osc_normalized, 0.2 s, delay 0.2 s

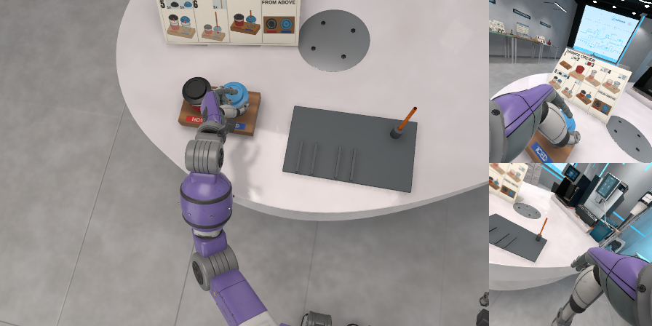R 355 -119 249, 0 0 -100, 99 -16 0, 96, tips 15 -12 123, 21 106 124, 4 106 125, -13 107 122. L 634 446 169, 62 -45 -64, -60 -80 -1, 17, tips 15 -25 124, 15 -69 126, 6 -44 74, -10 -40 66. Base. Camera 267 236 997, 24 18 -95, 24 -96 -12

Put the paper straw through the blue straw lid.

[0.000, 0.000, 0.000, 0.000, 0.000, 0.000, -1.00, 0.000, 0.000, 0.000, 0.000, 0.000, 0.000, 0.000, 0.000, 0.000, 0.000, 0.000, 0.000, 0.003, -0.292, 0.011, -0.021, -0.013, -0.022, 0.75, 0.000, 0.002, -0.001, 0.002, -0.004, -0.001, -0.006, 0.000, 0.005, 0.000, 0.000, 0.000, 0.000, 0.000, 0.000]
